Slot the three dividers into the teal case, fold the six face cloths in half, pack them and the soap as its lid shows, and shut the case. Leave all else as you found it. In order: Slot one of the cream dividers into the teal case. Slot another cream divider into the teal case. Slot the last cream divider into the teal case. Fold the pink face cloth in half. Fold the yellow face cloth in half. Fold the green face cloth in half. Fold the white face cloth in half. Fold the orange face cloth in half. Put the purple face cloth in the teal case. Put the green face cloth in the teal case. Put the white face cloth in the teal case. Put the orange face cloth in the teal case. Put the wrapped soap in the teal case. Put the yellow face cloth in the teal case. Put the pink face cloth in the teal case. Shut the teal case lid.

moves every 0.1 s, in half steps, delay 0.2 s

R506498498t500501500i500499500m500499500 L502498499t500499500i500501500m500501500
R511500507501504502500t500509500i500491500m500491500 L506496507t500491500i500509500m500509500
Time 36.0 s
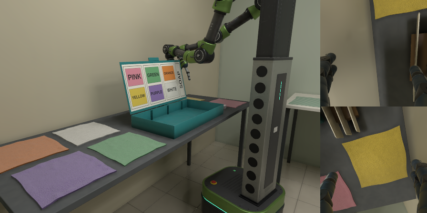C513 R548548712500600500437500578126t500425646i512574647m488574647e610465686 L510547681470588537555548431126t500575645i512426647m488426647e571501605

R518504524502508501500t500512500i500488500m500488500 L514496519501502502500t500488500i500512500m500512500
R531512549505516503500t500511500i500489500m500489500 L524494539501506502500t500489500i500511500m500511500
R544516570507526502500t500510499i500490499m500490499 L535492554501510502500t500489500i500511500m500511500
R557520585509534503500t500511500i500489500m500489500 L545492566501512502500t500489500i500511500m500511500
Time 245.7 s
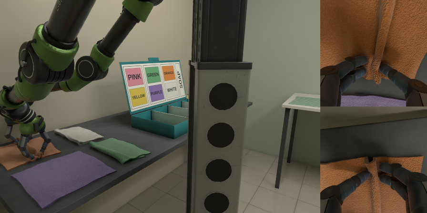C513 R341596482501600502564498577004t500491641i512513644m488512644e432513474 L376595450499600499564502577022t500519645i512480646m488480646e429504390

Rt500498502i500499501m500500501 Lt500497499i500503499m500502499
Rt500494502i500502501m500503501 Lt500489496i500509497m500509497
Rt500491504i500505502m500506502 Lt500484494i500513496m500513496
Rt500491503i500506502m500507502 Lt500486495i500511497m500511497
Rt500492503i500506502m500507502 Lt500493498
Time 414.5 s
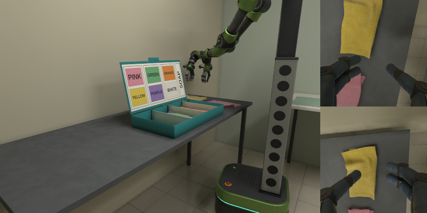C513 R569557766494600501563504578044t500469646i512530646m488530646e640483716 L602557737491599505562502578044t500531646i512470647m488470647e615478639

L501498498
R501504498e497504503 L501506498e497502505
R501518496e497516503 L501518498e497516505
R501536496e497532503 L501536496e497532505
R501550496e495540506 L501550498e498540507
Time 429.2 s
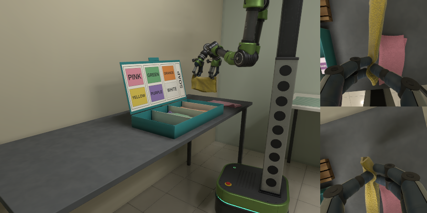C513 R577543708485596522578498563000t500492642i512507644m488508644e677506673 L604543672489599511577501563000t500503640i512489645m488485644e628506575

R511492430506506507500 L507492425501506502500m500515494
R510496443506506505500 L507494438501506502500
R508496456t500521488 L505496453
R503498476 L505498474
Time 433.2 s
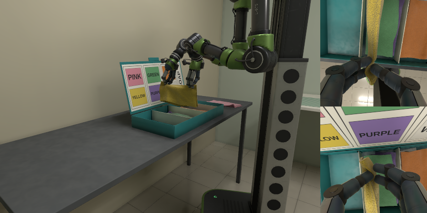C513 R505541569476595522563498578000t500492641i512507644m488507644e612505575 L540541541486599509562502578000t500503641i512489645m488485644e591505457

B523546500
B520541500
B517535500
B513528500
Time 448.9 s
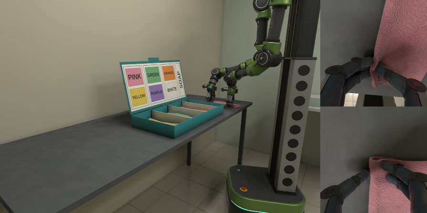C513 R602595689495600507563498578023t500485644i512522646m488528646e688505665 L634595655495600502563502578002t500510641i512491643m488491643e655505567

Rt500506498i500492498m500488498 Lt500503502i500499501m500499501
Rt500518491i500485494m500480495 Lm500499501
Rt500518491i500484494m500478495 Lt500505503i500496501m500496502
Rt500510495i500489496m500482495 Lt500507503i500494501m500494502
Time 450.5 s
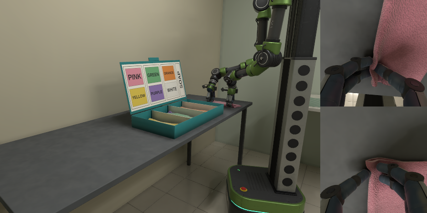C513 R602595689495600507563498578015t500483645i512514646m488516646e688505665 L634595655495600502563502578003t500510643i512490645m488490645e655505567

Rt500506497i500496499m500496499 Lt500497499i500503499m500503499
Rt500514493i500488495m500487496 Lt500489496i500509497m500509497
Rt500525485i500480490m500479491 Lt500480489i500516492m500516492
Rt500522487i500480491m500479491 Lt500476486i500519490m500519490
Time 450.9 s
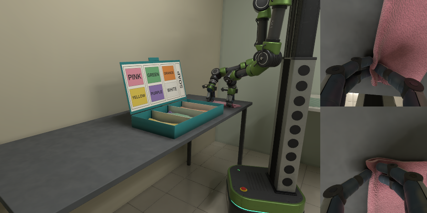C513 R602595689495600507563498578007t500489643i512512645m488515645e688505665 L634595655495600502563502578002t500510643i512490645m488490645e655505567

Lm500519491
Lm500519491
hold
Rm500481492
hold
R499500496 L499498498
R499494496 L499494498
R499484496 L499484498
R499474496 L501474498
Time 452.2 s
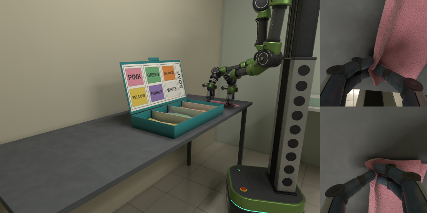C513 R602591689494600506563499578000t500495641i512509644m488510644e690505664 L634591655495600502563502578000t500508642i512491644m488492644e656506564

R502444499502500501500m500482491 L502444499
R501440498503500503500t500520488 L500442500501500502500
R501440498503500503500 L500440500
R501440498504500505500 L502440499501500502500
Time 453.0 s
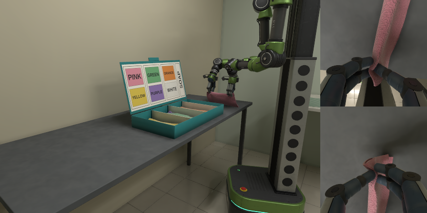C513 R602572689491599509563499578000t500495641i512509645m488510644e696504661 L634572655493600503563502578000t500508642i512491644m488492644e658506560

R494436493504500507500 L494436495
R487436483506500507500 L490436488503500503500
R477438471507500508500 L483440478503500503500
R468444463507500508500 L477446471503500503500
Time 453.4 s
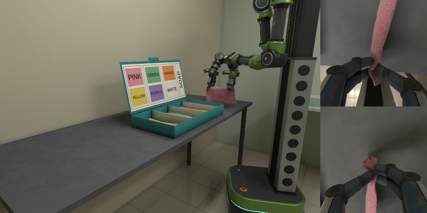C513 R601562689487598512563498578000t500495641i512509645m488510644e698504661 L633562655492600504563502578000t500508642i512491644m488492644e658506559

R462450457507500508500 L471450467
R459454454504500507500 L469454465501500504500
R459458452504500507500 L468458463501500504500
R459460452504500507500 L468460462501500504500
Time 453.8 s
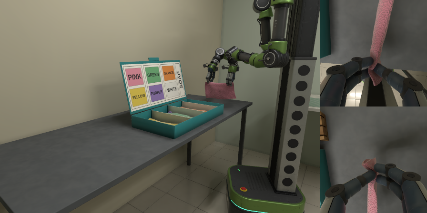C513 R595551683482597517563498578000t500495641i512509645m488510644e699504664 L629551650490599506563502578000t500508642i512491644m488492644e660505555

R458462450504500507500 L466462462503500503500
R456462449504498507500 L466464462
R461468453504498507500 L471470465501500504500
R468474463504500505500 L477476471
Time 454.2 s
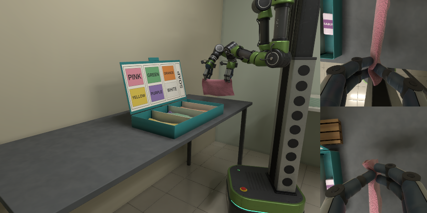C513 R589545675479596519563498578000t500495641i512509645m488510644e696505666 L623545645488599507563502578000t500508642i512491644m488492644e662505554

R480484475503500503500 L486484481501500502500
L493490490
R498496494501500502500
hold
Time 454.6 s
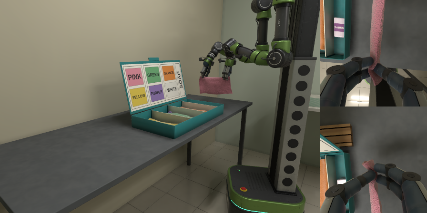C513 R582540668476595521563498578000t500495641i512509645m488510644e691505668 L618541640487599508562502578000t500508642i512491644m488492644e663505553

hold
hold
hold
hold
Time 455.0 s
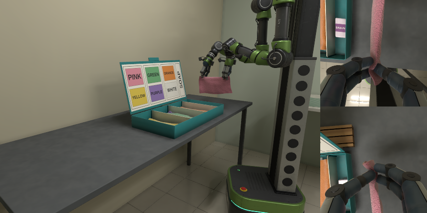C513 R582540668476595522563498578000t500495641i512509645m488510644e691505668 L618540639487599508562502578000t500508642i512491644m488492644e663505553

hold
hold
hold
hold
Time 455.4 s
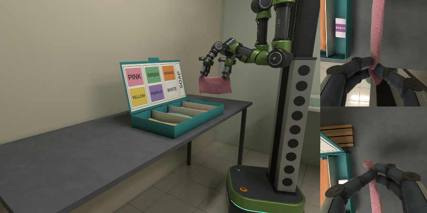C513 R582540668476595521563499578000t500495641i512509645m488510644e691505668 L618540639487599508562502578000t500508642i512491644m488492644e663505553

hold
hold
B500501500
B502505500
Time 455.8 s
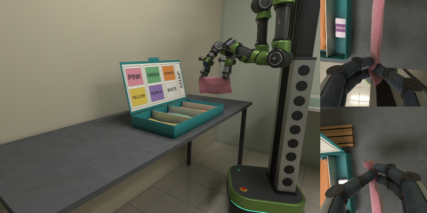C513 R582540668476595521563499578000t500495641i512509645m488510644e691505668 L618540639487599508562502578000t500508642i512491644m488492644e663505553

B506511500
B509518500
B512524500
B516531500
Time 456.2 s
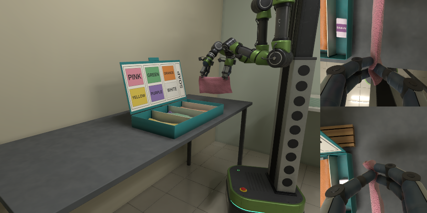C513 R580540666475595521563499578000t500495641i512509645m488510644e688505664 L617540637486599508562502578000t500508642i512491644m488492644e660505549

B519538499
B522543499
B524548500
B526552500
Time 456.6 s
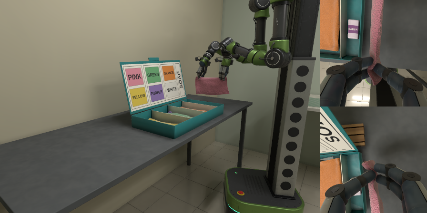C513 R570540653475595521563499578000t500495641i512509645m488510644e677505651 L606540625487599508563502578000t500508642i512491644m488492644e649505536

B528556499
B530559499
B531562500
B532564500
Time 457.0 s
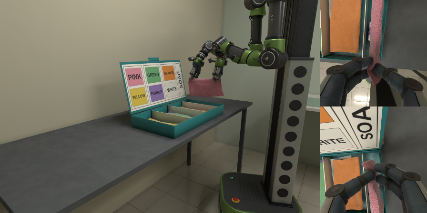C513 R554540634476595521563499578000t500495641i512509645m488510644e661505631 L590540605487599508563502578000t500508642i512491644m488492644e632505516

B532565499
B533566499
B532565500
B532564500
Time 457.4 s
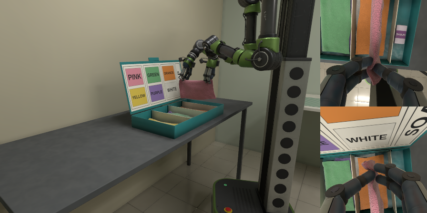C513 R535540610476595522563498578000t500495641i512509645m488510644e641505607 L570540582487599508563502578000t500508642i512491644m488492644e613505492

B531562499
B530559499
B528555500
B526552500
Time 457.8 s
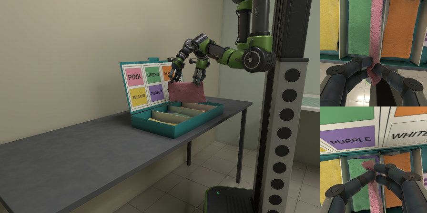C513 R515540587476595522563498577000t500495641i512509645m488510644e622505584 L551540558487599509563502578000t500508642i512491644m488492644e594505469

B523547499
B521542499
B518536500
B515530500
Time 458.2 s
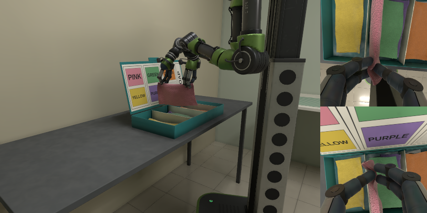C513 R500540568476595522563498577000t500495641i512509645m488510644e608505566 L536540539487599509563501578000t500508642i512491644m488492644e579505451

B512524500
B509517500
B505510500
hold
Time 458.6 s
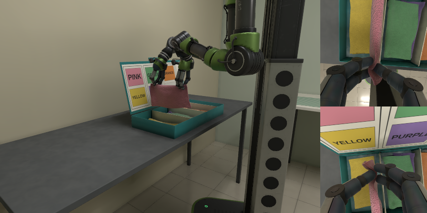C513 R491540558476595522563498577000t500495641i512509645m488510644e600505557 L527540529487599509563502578000t500508642i512491644m488492644e572505442

hold
hold
hold
hold
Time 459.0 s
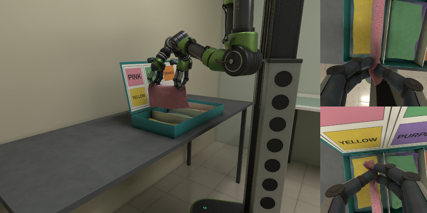C513 R491540557476595522563498577000t500495641i512509645m488510644e600505556 L527540528487599509563502578000t500508642i512491644m488492644e571505441

hold
hold
hold
hold
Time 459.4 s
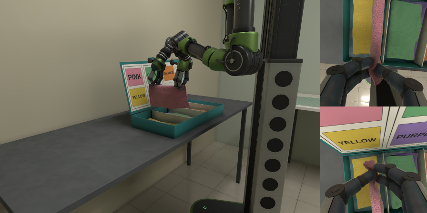C513 R490540557476595522563499577000t500495641i512509645m488510644e600505556 L526540528487599508563502578000t500508642i512491644m488492644e571505441

hold
hold
hold
R493506498501500502500 L491506498
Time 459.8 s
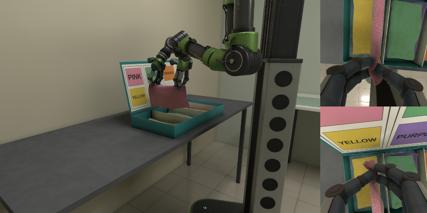C513 R491540557476595522563499577000t500495641i512509645m488510644e600505556 L526540528487599508563502578000t500508642i512491644m488492644e571505441

R485516500503500503500 L483516499
R482536501 L479536500500498500500
R485550500503500503500 L483552499
R494560500 L491560497
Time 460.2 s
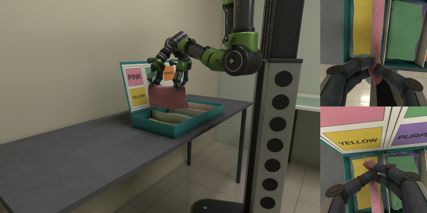C513 R489542557475594522563498577000t500495641i512509645m488510644e599505556 L524542528487599509563502578000t500508642i512491644m488492644e571505442

R501560502 L498560499
R508552506 L507552502
R512544511 L511544509
R515540514 L514540513
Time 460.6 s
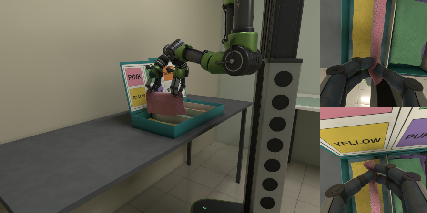C513 R487552557474594523563498577000t500495641i512509645m488510644e599505556 L522552528487599508562502578000t500508642i512491644m488492644e571505441

R513538515 L513538515
R512540511 L512540511
R506540507 L508540506
R501540498 L501540498
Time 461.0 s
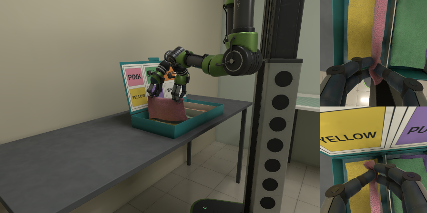C513 R489559560474594523563498577000t500495641i512509645m488510644e601505556 L524560530487599508562502578000t500508642i512491644m488492644e571505442

R495538489 L495538491
R489536484 L491536484
R486534481 L488536481
R485532477 L487534479
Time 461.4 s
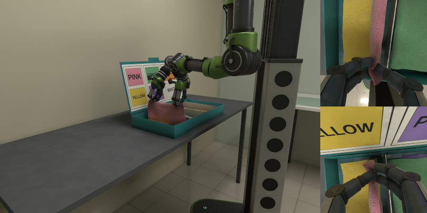C513 R489567559474594523563498577000t500495641i512509645m488510644e600505556 L524567530487599508562502578000t500508642i512491644m488492644e571505442

R484532475 L485532477
R484530475 L485530477
R482528474 L482530476
R482528474 L482528476
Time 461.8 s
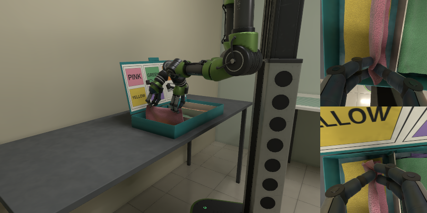C513 R486573556474594523563498577000t500495641i512509645m488510644e596505556 L521573527487599508562502578000t500508642i512491644m488492644e571505442

R482528474 L482528476
R480528475 L482526476
R482528474 L482528474501500502500
R481526472 L482528474
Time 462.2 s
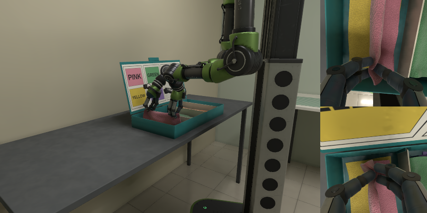C513 R483578551474594524563498577000t500495641i512509645m488510644e592506556 L518578523487599508562502578000t500508642i512491644m488492644e572505442

R481526472 L483528472
R481526472 L482526474
R480526475 L482526476
R486522479 L486522479
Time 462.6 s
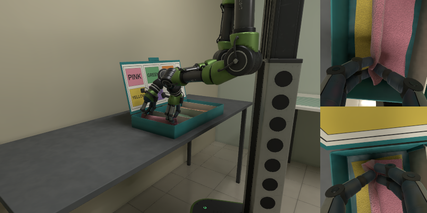C513 R479582547474594524563498577000t500495641i512509645m488510644e588506556 L515582519487599509562502578000t500508642i512491644m488492644e572505442

R489516484 L491518484
R495510491
L499504496
hold
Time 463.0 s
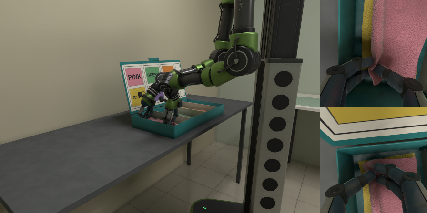C513 R476587543474594524563498577000t500495641i512509645m488510644e582505555 L512587515487599509562502578000t500508642i512491644m488492644e572505443

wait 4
L502500501
hold
hold
hold
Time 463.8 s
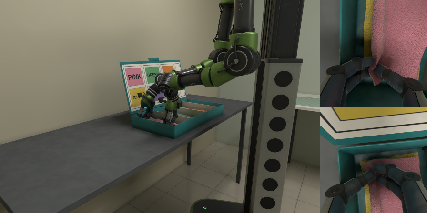C513 R476587543474594523563498577000t500495641i512509645m488510644e582505555 L512587515486599509562502578000t500508642i512491644m488492644e572505444

R502498499 L502498499i500518491
R502496499t500512494i500488494m500489495 L502496499t500486492i500511495m500511495
Rt500495501i500502500m500502500 Lt500502500i500498500m500497500
R502496499t500484504i500512502m500511502 L502496499t500513503i500488502m500488502
R500494500t500482504i500514502m500512502 L502494499t500516503i500486502m500486502
R500490500t500485504m500510502 L502492499t500515503i500487502m500488502
